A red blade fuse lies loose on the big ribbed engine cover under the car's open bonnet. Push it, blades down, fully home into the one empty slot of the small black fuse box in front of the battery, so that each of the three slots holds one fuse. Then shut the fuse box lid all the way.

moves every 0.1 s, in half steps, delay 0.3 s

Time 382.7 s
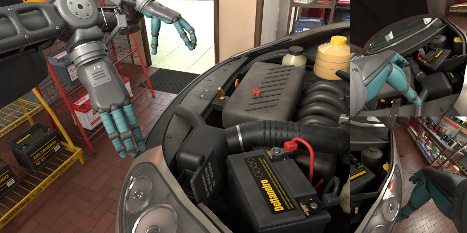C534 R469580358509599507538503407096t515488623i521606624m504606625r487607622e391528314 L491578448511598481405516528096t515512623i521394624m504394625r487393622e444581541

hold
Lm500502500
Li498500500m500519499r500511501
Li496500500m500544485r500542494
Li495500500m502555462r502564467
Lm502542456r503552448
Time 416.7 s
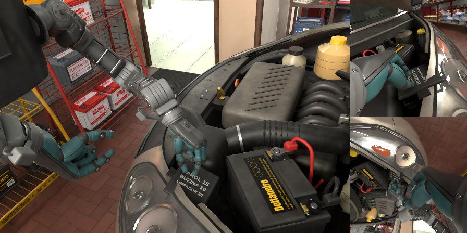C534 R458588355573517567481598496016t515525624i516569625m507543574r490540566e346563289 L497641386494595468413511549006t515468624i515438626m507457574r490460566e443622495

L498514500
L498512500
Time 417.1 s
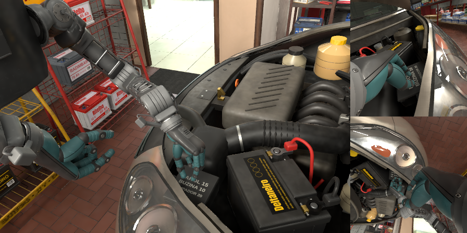C534 R458588355573517567481598496016t515525624i516569625m507543574r490540566e346563289 L496646386494595468413511549006t515468624i515438626m507457574r490460566e441623495

L500506500
Lt499499500
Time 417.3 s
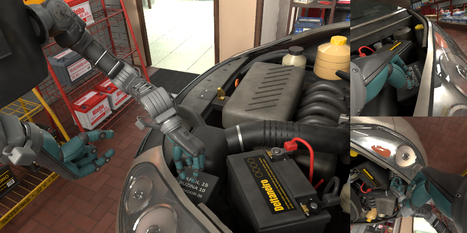C534 R458588355573517567481598496016t515525624i516569625m507543574r490540566e346563289 L495647386494595468413511549006t515468624i515438626m507457574r490460566e441623495

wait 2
L500498502
L502488504t499505500i500495499
L505470509498498500500t500518500i500483499
L506452515t500523500i499478500
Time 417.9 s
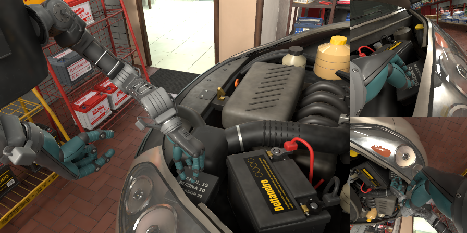C534 R458588355573517567481598496016t515525624i516569625m507543574r490540566e346563289 L495647386494595468413511549006t516468624i515438626m507457574r490460566e440623495

L507436525496500502500
L506428537493500505500i500492500
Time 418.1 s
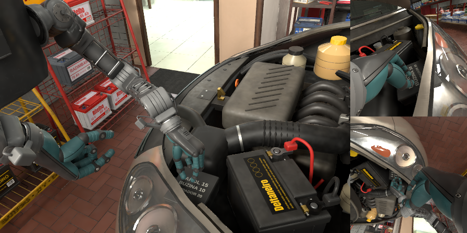C534 R458588355573517567481598496016t515525624i516569625m507543574r490540566e346563289 L495646386494595468413511549006t515468624i515438626m507457574r490460566e441623495

L505424549491500507500t500503500
L502422557489500507500e510472553
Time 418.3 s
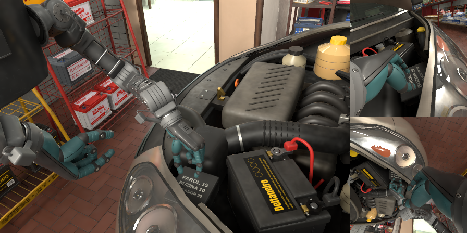C534 R458588355573517567481598496016t515525624i516569625m507543574r490540566e346563289 L496641388494594467413511548027t515482625i515424625m507457574r490460566e442622496

L501420562487500507500
L503420565487500507500
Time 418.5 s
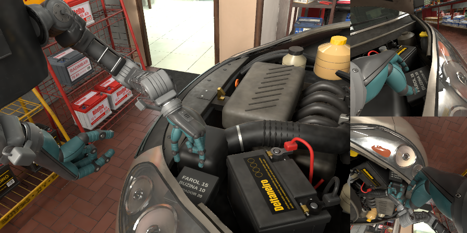C534 R458587354573517567481598496016t515525624i516569625m506543574r490540566e346563289 L497633391493593465413511547039t515490624i515416626m507457574r490460566e443620499

L502428559487500507500
L501440548489502507500
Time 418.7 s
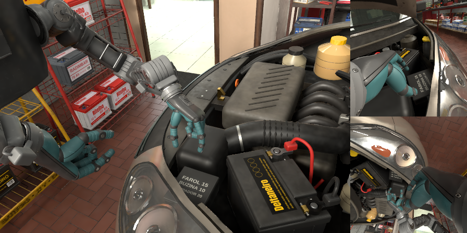C534 R458588355573517567481598496016t515525624i516569625m507543574r490540566e346563289 L497625397491592461412511547040t515491625i515416626m507457574r490460566e444617505

L500456534493502505500
L502472522496500504500
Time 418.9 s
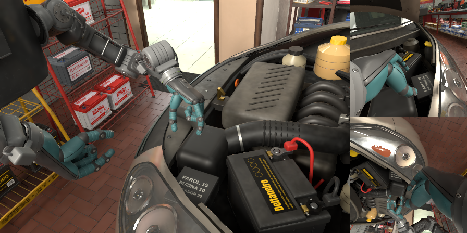C534 R458588355573517567481598496016t515525624i516569625m506543574r490540566e346563289 L497616404489589457412511546040t515491625i515416626m507457574r490460566e444614511

L501488510
hold
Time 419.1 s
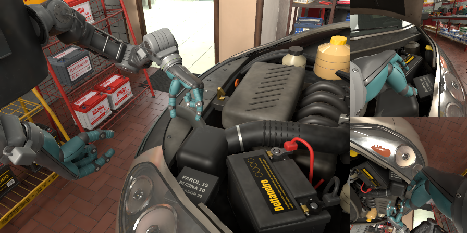C534 R458588355573517567481598496016t515525624i516569625m507543574r490540566e346563289 L497609410486587453412511546040t515491625i515416626m507457574r490460566e444612516

hold
hold
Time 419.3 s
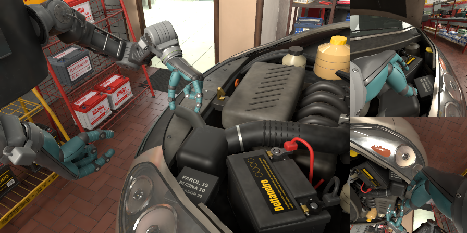C534 R458588355573517567481598496016t515525624i516569625m507543574r490540566e346563289 L497605412485586451412511546040t515491625i515416626m507457574r490460566e444610518

hold
hold
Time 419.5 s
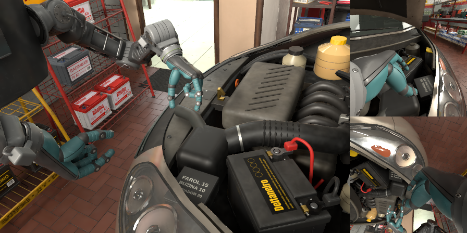C534 R458588355573517567481598496016t515525624i516569625m507543574r490540566e346563289 L497605412485586451412511546040t515491625i515416626m507457574r490460566e444610518

hold
hold
hold
L500498500
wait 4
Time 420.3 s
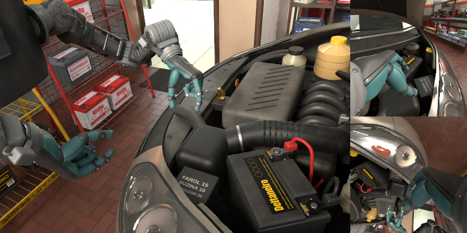C534 R458588355573517567481598496016t515525624i516569625m507543574r490540566e346563289 L497605412485586451412511546040t515491625i515416626m507457574r490460566e444610518

hold
hold
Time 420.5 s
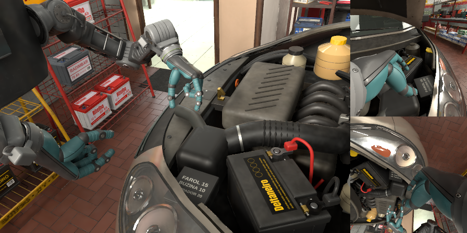C534 R458588355573517567481598496016t515525624i516569625m507543574r490540566e346563289 L497605412485586451412511546040t515491625i515416626m507457574r490460566e444610518

hold
hold
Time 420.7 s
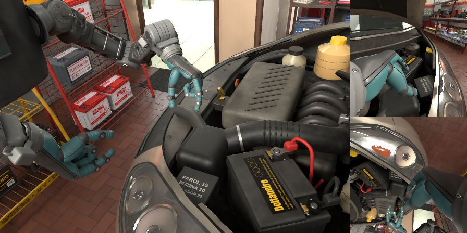C534 R458588355573517567481598496016t515525624i516569625m506543574r490540566e346563289 L497605412485586451412511546040t515491625i515416626m507457574r490460566e444610518

done
